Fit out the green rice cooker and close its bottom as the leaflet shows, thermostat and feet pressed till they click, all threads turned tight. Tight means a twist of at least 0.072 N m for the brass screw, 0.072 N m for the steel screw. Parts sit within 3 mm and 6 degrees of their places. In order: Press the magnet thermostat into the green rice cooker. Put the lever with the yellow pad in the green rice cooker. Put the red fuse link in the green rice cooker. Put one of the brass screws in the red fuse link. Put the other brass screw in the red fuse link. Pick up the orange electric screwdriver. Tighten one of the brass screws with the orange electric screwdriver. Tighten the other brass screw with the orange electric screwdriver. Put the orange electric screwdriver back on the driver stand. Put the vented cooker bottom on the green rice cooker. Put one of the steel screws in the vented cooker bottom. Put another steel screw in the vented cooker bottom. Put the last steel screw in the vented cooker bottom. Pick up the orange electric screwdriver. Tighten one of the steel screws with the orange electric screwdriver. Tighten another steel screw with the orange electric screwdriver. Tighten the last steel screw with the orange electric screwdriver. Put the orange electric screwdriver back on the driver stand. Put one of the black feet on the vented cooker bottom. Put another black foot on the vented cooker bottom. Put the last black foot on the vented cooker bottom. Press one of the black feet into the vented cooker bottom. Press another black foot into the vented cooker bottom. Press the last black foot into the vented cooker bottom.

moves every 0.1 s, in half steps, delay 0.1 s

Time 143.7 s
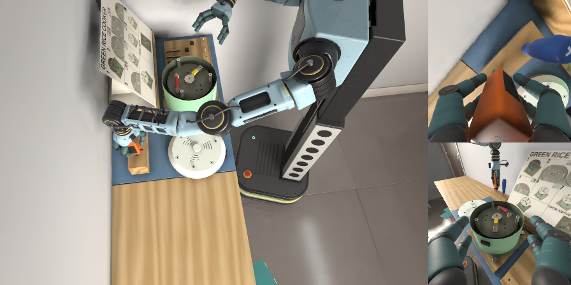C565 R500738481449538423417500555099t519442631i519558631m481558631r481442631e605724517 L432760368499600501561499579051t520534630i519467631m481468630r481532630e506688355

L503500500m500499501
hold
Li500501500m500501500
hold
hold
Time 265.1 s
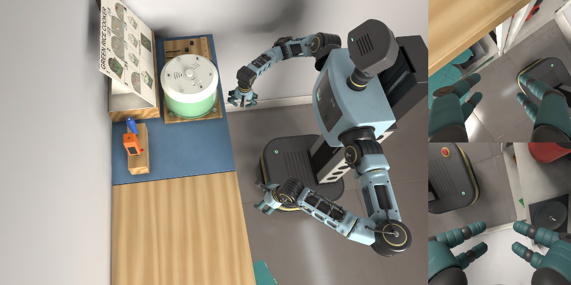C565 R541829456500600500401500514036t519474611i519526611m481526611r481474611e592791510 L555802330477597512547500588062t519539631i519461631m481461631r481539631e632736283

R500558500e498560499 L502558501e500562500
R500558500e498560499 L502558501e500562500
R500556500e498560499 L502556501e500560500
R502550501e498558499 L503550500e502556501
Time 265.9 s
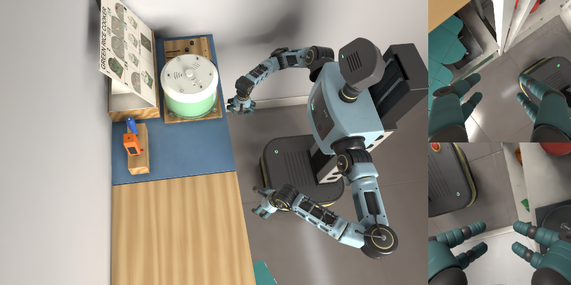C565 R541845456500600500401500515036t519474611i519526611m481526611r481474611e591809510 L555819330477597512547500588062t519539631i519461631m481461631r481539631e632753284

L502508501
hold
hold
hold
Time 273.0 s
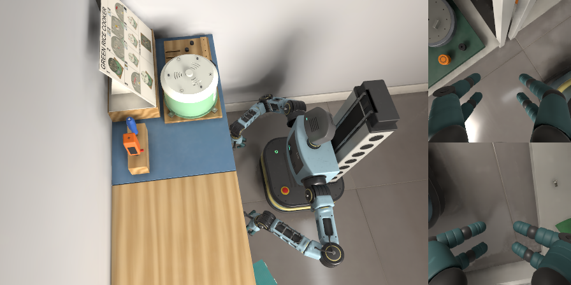C565 R541946456500600500401500514036t519474611i519526611m481526611r481474611e591910510 L555919330477597512547500588062t519539631i519461631m481461631r481539631e632854284

R462558487500474500500t500501500i500499500m500499500r500501500e475490494
R447576481499464502500t500502499i500497498m500497498r500504498
R430584477499458502500t500501500m500499499r500501499
R419580476499456502500t500502499i500495498m500496498r500504498
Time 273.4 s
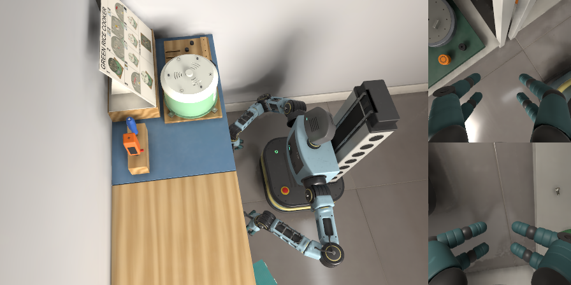C565 R536953454501600501400501503032t519475610i519524610m481524610r481476610e588909509 L555919330477597512547500588062t519539631i519461631m481461631r481539631e632854284

R409566476499458502500t500504500i500497500m500497500r500503500
R406550476499462502500t500502499i500498499m500498499r500503499
R406534476499466502500t500504500i500498501m500497501r500503501
R408522478500470503500t500502499i500498499m500498499r500502499
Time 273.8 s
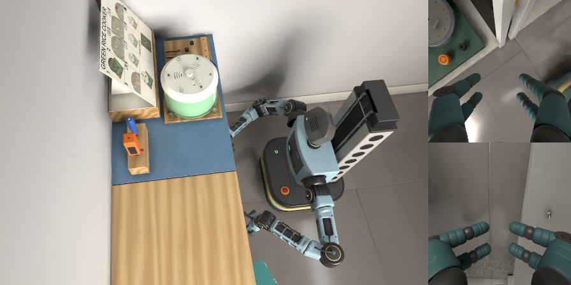C565 R523965451501600500402501481025t519479609i519520609m481521608r481480608e580910500 L555919330477597512547500588062t519539631i519461631m481461631r481539631e632854284

R406514479500474503500t500503500i500497501m500497501r500502501
R411512480500476503500t500501499i500498499m500498499r500502499
R419508483499478502500t500503501i500498501m500498501r500502501
R433506484499480502500t500501499i500498499m500498499r500502499
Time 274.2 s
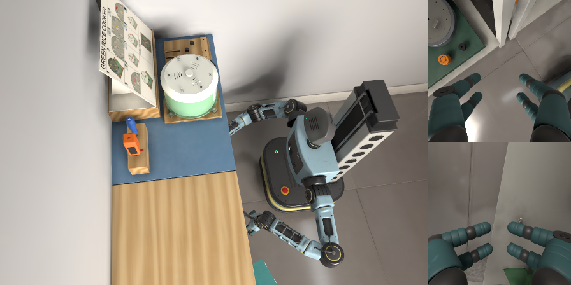C565 R508968447501600501406501466020t519481609i519518609m481518609r481482608e571907490 L555919330477597512547500588062t519539631i519461631m481461631r481539631e632854284

R454502489t500500501i500500501m500500501r500500501
Rt500501499i500497499m500497499r500503499
Rt500501501i500500501m500500501r500500501
hold
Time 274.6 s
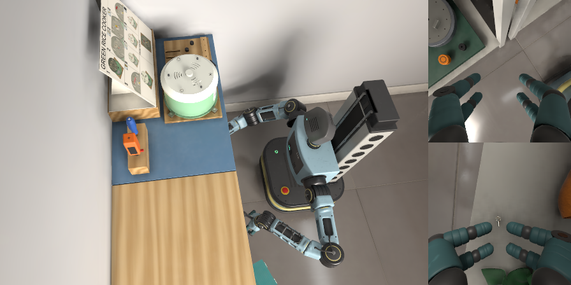C565 R500969445501600500409501459018t519482609i519517609m481517609r481483609e565904483 L555919330477597512547500588062t519539631i519461631m481461631r481539631e632854284

hold
hold
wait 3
R504508501499496502500
R507514500499490502500
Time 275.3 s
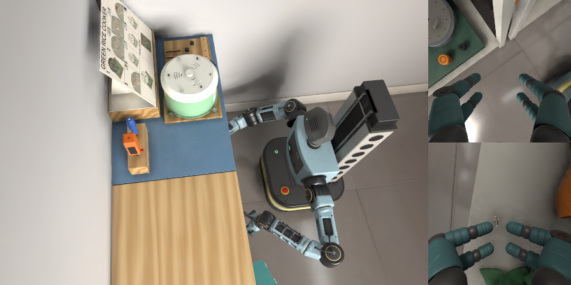C565 R499969445501600500409501458017t519484609i519517609m481517609r481483609e565904482 L555919330477597512547500588062t519539631i519461631m481461631r481539631e632854284

R507522500
R507524500500492500500
R504520501
R503512500
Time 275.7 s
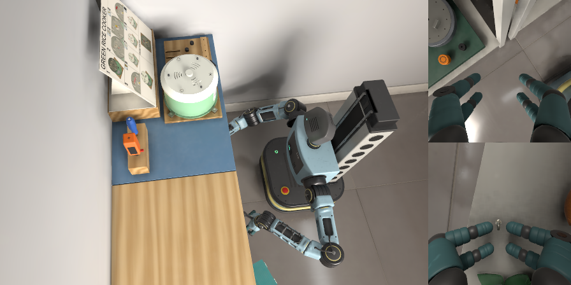C565 R500973445500600500411500454017t519484609i519517609m481517609r481483609e566905483 L555919330477597512547500588062t519539631i519461631m481461631r481539631e632854284

hold
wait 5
R502500501
R502502501
R500504500
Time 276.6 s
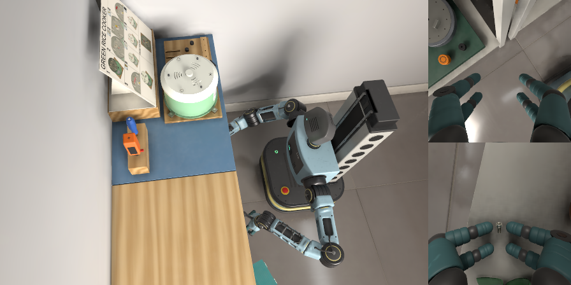C565 R501974445500600500411500454017t519484609i519517609m481517609r481483609e566905482 L555919330477597512547500588062t519539631i519461631m481461631r481539631e632854284

R500504500
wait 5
R500498500
R500496500
R500494500
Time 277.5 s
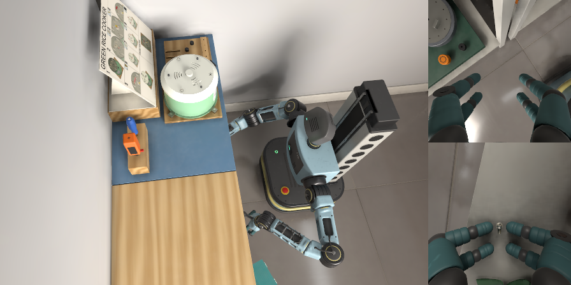C565 R501974445500600500411500454017t519484609i519517609m481517609r481483609e566905482 L555919330477597512547500588062t519539631i519461631m481461631r481539631e632854284

R500492500
hold
hold
hold
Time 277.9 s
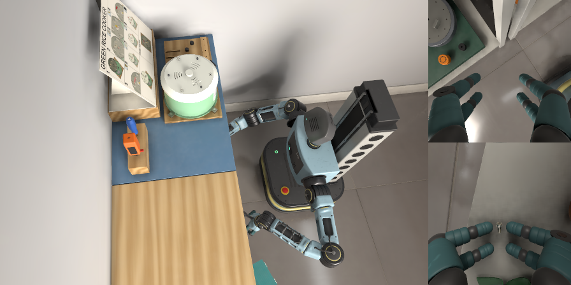C565 R501973445500600500411500454017t519484609i519517609m481517609r481483609e566905482 L555919330477597512547500588062t519539631i519461631m481461631r481539631e632854284

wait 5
Rt500505500i500495500m500495500r500505500
hold
Rt500505500i500495500m500495500r500505500
Rt500505500i500495500m500495500r500505500
Rt500505500i500495500m500495500r500505500
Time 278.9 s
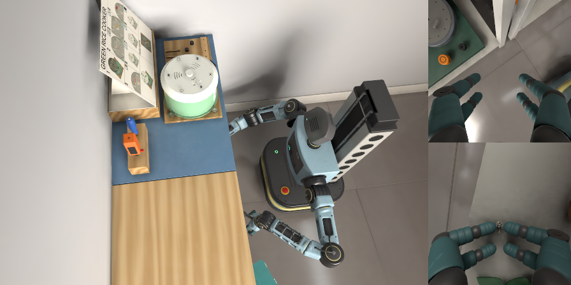C565 R501973445500600500411500454008t519488609i519512609m481513609r481488609e566905482 L555919330477597512547500588062t519539631i519461631m481461631r481539631e632854284

Rt500505500i500495500m500495500r500505500
Rt500505500i500495500m500495500r500505500
Rt500501499i500499499m500499499r500501499
Rt500502497i500496496m500498497r500502497
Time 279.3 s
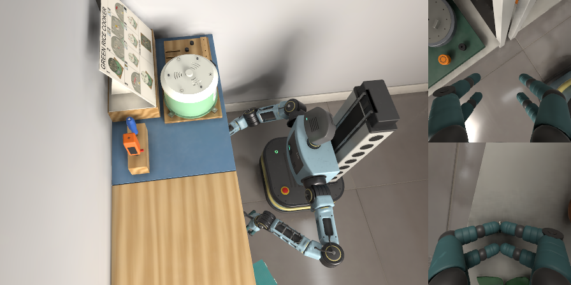C565 R501973445500600500411500454000t519493610i519508610m481507609r481493609e566905482 L555919330477597512547500588062t519539631i519461631m481461631r481539631e632854284

Rm500498497r500502497
Rt500504497i500495496m500496497r500504497
Ri500494497m500496498
Ri500494497r500504498
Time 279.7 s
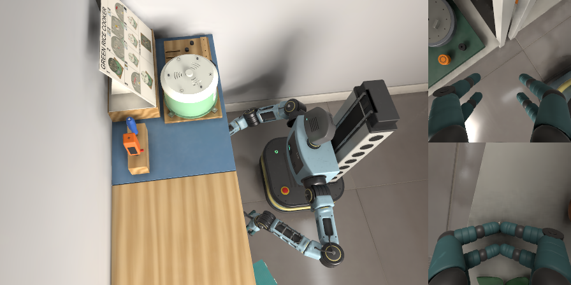C565 R501973445500600500411500454000t519493609i519508609m481507608r481494608e566905482 L555919330477597512547500588062t519539631i519461631m481461631r481539631e632854284

Rt500505497i500493496m500495497r500505497
hold
hold
R502498501
R502496501
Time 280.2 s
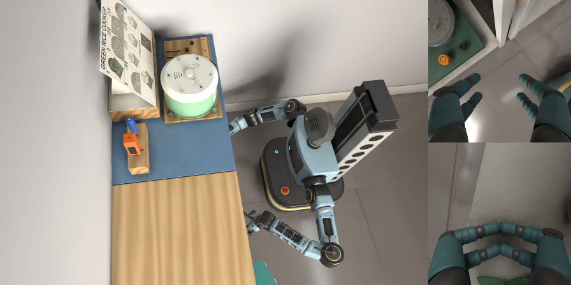C565 R501973445500600500411500454000t519493609i519508609m481506608r481494608e566905482 L555919330477597512547500588062t519539631i519461631m481461631r481539631e632854284

R502494501
R500490500
R500486500i500492494
R500484500
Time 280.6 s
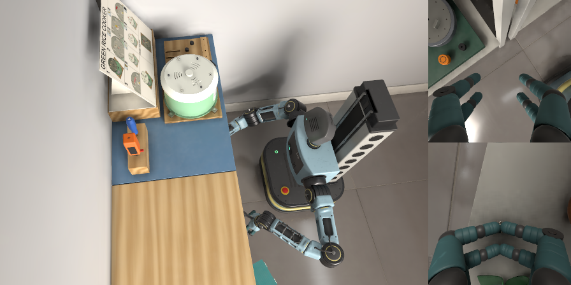C565 R501973445500600500411500454000t519493609i519508610m481506608r481494608e566905483 L555919330477597512547500588062t519539631i519461631m481461631r481539631e632854284

R500486500
hold
hold
hold
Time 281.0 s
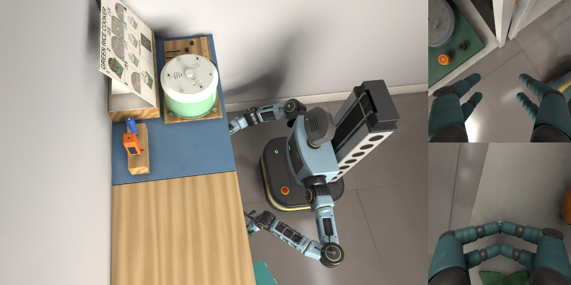C565 R501971445500600500411500454000t519493609i519508610m481506608r481494608e566905483 L555919330477597512547500588062t519539631i519461631m481461631r481539631e632854284

hold
R519498504499502502500
R539496508499506502500
R568496515500510500500
R588494519500514500500
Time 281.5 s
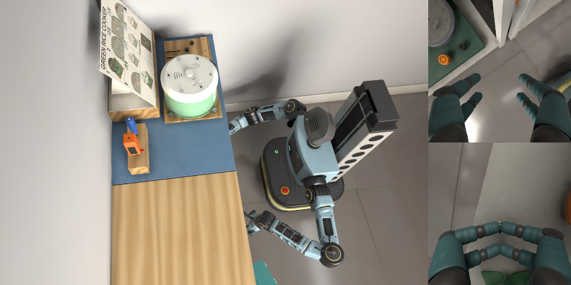C565 R503970445500600500411500454000t519493609i519508610m481506608r481494608e567906486 L555919330477597512547500588062t519539631i519461631m481461631r481539631e632854284

R602496522500516500500
R608494521500516500500e564514576
R610486523501518498500
R606474525500520497500
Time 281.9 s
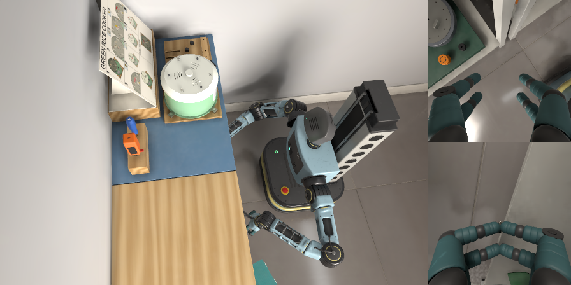C565 R517969449499600500408499462000t519493609i519508610m481506608r481494608e577910497 L555919330477597512547500588062t519539631i519461631m481461631r481539631e632854284

R593454525500522497500
R578434525500524497500
R561416522500524497500
R548406520501524498500
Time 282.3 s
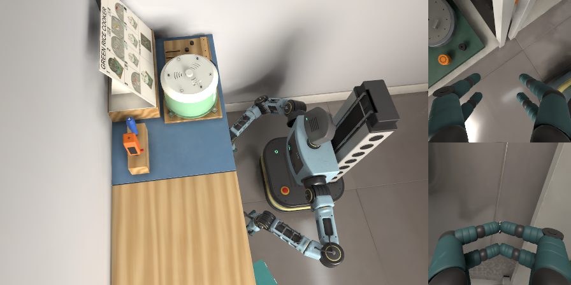C565 R532964452499600500404499472000t519493609i519508610m481506608r481494608e586909507 L555919330477597512547500588062t519539631i519461631m481461631r481539631e632854284

R534412517501522498500
R525426516501518498500
R516450512
hold
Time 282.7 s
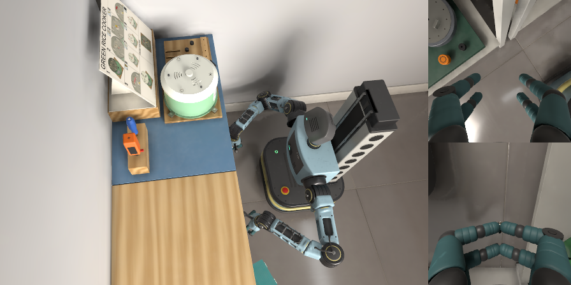C565 R539950455499600500401499484000t519493609i519508610m481506608r481494608e588906513 L555919330477597512547500588062t519539631i519461631m481461631r481539631e632854284

hold
Rt500504498i500491493
hold
hold
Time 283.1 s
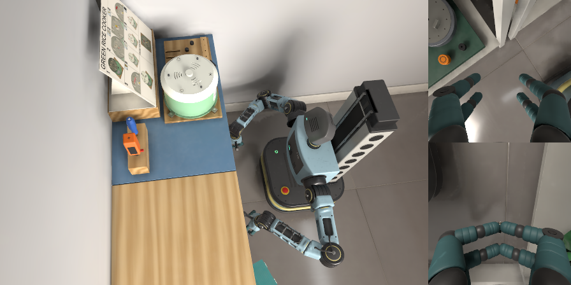C565 R540947456500600500401500486000t519493609i519508610m481506608r481494608e588905513 L555919330477597512547500588062t519539631i519461631m481461631r481539631e632854284

R501498498 L500498500
R501494498e500492500 L500492500e500494500
R500486500e500484500 L500484500e500486500
R500476500e500474500 L500474500e500474500
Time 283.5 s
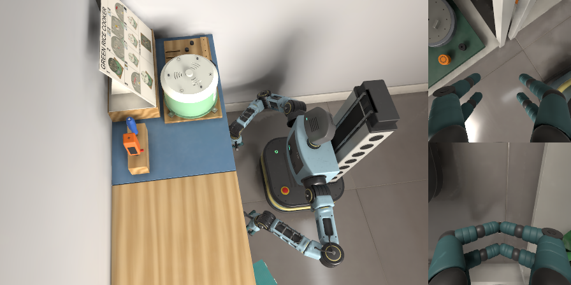C565 R540946456500600501401500486000t519493610i519508609m481506608r481494608e588905513 L555919330478597512547500588062t519539631i519461631m481461631r481539631e632854284

R500466500e500466500 L501466498e500466500
R500456500e500456500 L501456498e500458500
R500446500e500448500 L500446500e500450500
R502438501e500442500 L502438501e500442500
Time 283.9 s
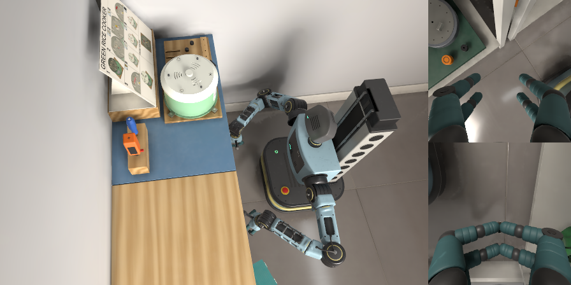C565 R540942456500600501401500486000t519493610i519508609m481506608r481494608e588900513 L555914330477597512547500588062t519539631i519461631m481461631r481539631e632849284

R502430501e497440500 L502430501e502438501
R502432501e497442500 L502432501e502438501
R500436500e497444500 L500436500e502442501
R500442500e498446499 L500442500e500446500
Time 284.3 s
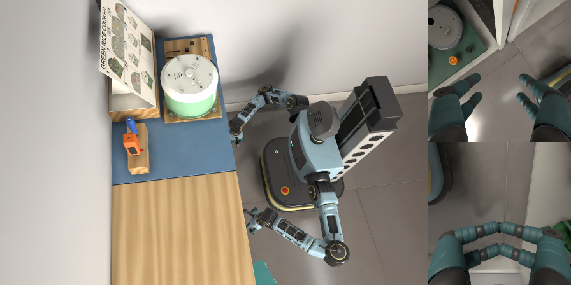C565 R540932456500600501401500486000t519493610i519508609m481506608r481494608e588891513 L555904330477597512547500588062t519539631i519461631m481461631r481539631e632840284

R500446500e500446500 L500446500e500448500
R500446500e500446500 L502446501e500448500
R500448500e500446500 L502446501e500448500
R500448500e501446498 L502446501e500448500
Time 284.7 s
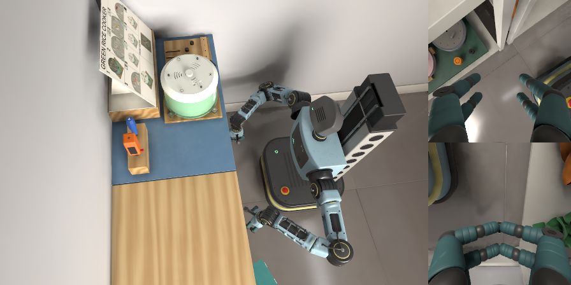C565 R540923456500600501401500486000t519493610i519508609m481506608r481494608e587882513 L555896330477597512547500588062t519539631i519461631m481461631r481539631e632831284

R502444501e501444498 L503444500e500446500
R502440501t500505496i500493494e500442500 L500440500e500444500
R502440501e500442500 L500440500e500444500
R500442500e500442500 L500442500e500444500
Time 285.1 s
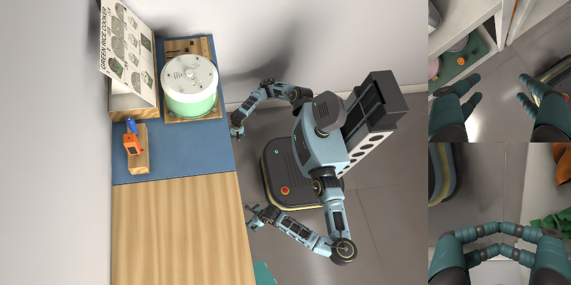C565 R540914456500600501401500486000t519493610i519508609m481506608r481494608e587874513 L555887330477597512547500588062t519539631i519461631m481461631r481539631e632822284

R500442500e500442500 L502440501e500442500
R500442500e500442500 L503442500e500442500
R500442500e500442500 L502442501e500444500
R502440501e500442500 L502440501e500444500
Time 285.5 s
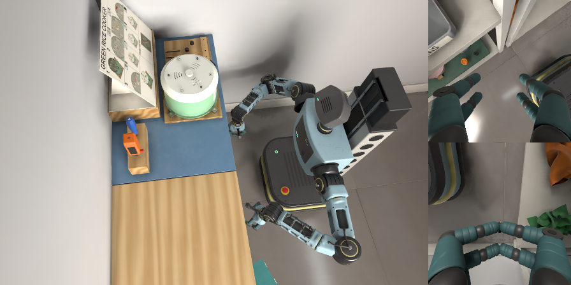C565 R540905456500600501401500486000t519493610i519508609m481506608r481494608e587864513 L555878330477597512547500588062t519539631i519461631m481461631r481539631e632813284

R502442501e500442500 L500440500e500444500
R502444501e500444500 L500442500e500444500
R500446500e500446500 L501444498e500446500
R500446500e500446500 L502446501e500448500
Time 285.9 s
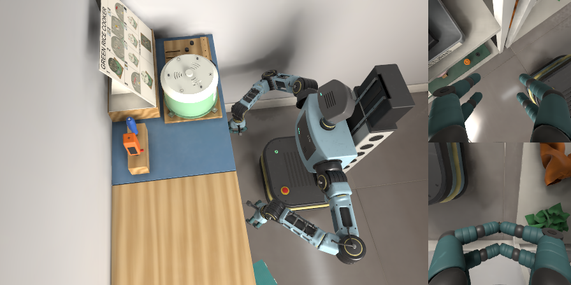C565 R540896456500600501401500486000t519493610i519508609m481506608r481494608e587855514 L555869330477597512547500588062t519539631i519461631m481461631r481539631e632804284

R500442500e500446500 L502444501e500446500
R500444500e500446500 L502444501e500448500
R502442501e500446500 L502444501e500446500
R502446501e500446500 L503446500e500448500
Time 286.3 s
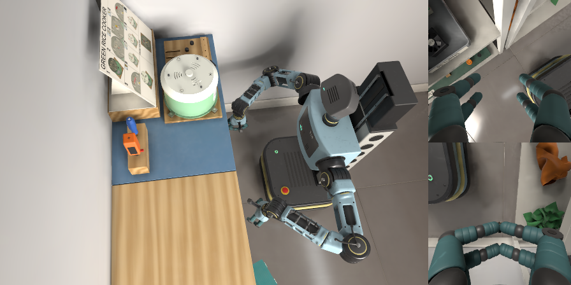C565 R540887456500600501401500486000t519493610i519508609m481506608r481494608e587847513 L555860330477597512547500588062t519539631i519461631m481461631r481539631e632795284

R503446500e500446500 L502446501e500448500
R500446500e500446500 L502446501e500448500
R500446500e500446500 L500444500e500448500
R500446500e500446500 L500444500e500448500
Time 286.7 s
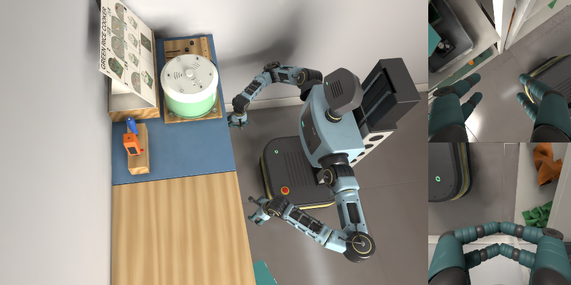C565 R540879456500600501401500486000t519493610i519508609m481506608r481494608e587838514 L555852330477597512547500588062t519539631i519461631m481461631r481539631e632787284

R502446501e500446500 L501444498e500448500
R502446501e500446500 L503446500e500448500
R502444501e500446500 L503446500e500448500
R500446500e501446498 L502446501e500448500
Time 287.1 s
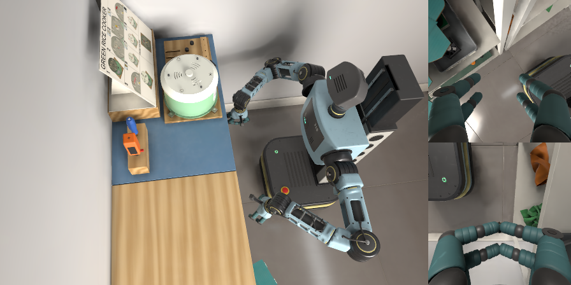C565 R540870456500600501401500486000t519493610i519508609m481506608r481494608e587830514 L555843329478597512547500588062t519539631i519461631m481461631r481539631e632779284

R500448500e501444498 L502446501e498448499
R500454500e503444500 L502452501e498448499
R503460500e503452500 L502460501e498456499
R503470500e503464500 L502470501e498468499
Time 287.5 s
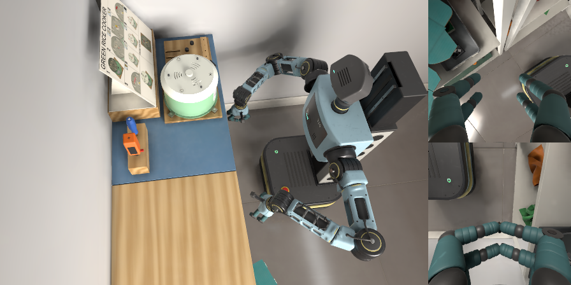C565 R539862456500600501401500486000t519493610i519508609m481506608r481494608e588821513 L555835330477597512547500588062t519539631i519461631m481461631r481539631e632770284

R502478501 L502478501
hold
hold
hold
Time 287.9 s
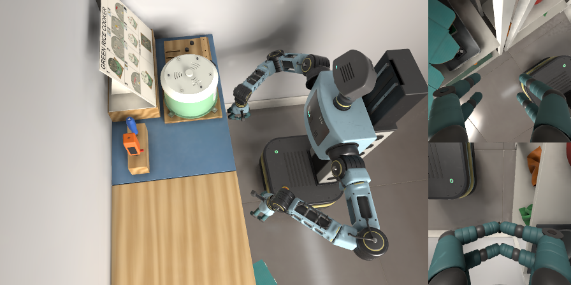C565 R540859456500600501401500486000t519493610i519508609m481506608r481494608e588817513 L555831330477597512547500588062t519539631i519461631m481461631r481539631e632766284

L501498498
hold
hold
hold
L502496501
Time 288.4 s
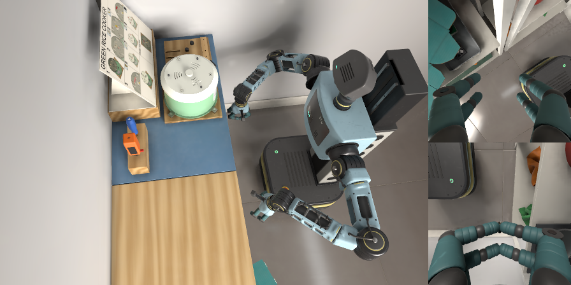C565 R540858456500600501401500486000t519493610i519508609m481506608r481494608e588816513 L555831329477597512547500588062t519539631i519461631m481461631r481539631e632766284

R502494501e500494500 L502492501e500496500
R502486501e500486500 L502486501e500488500
R502476501e500476500 L502476501e500478500
R500468500e500468500 L502468501e500470500
R500458500e500458500 L502458501e500460500
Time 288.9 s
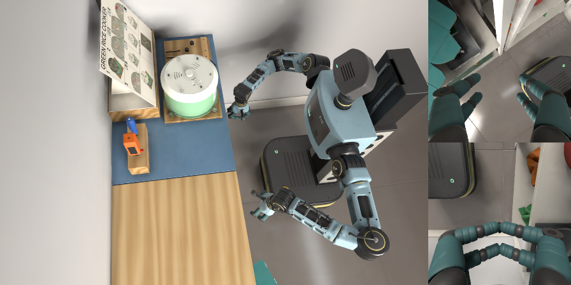C565 R540857456500600501401500486000t519493610i519508609m481506608r481494608e588815514 L555829330477597512547500588062t519539631i519461631m481461631r481539631e632764284

R500448500e500450500 L502448501e500452500
R503440500e498444499 L502438501e500444500
R503432500e497442500 L503430500e502440501
R502432501e497442500 L503432500e502440501
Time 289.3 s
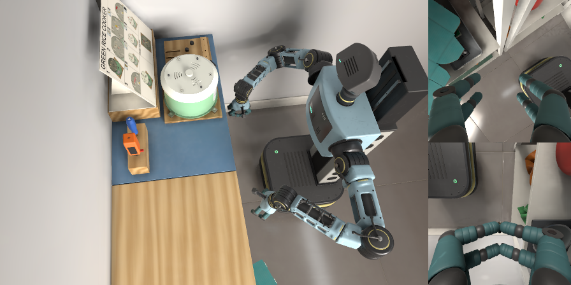C565 R540849456500600501401500486000t519493610i519508609m481506608r481494608e588808513 L555822330477597512547500588062t519539631i519461631m481461631r481539631e632757284

R502436501e498444499 L503436500e500444500
R502438501e498442499 L502438501e500444500
R502440501e500442500 L502440501e500444500
R500440500e500442500 L502440501e500444500
